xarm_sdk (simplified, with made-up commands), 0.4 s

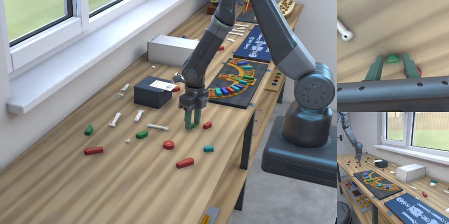R 444 -21 18, 0 0 -100, -35 -94 0, 40. Base. Camera 35 1392 833, 30 -83 -47, -94 -35 3
arm.set_servo_cartesian([443.9, -20.5, 17.7, -179.9, 0.0, -20.7])
arm.set_gripper_position(307)
base.move(0.0, 0.0, 0.0)

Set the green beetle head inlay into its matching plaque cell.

arm.set_servo_cartesian([443.8, -19.9, 18.2, -179.9, 0.1, -20.2])
arm.set_gripper_position(130)
base.move(0.0, -0.1, 0.0)
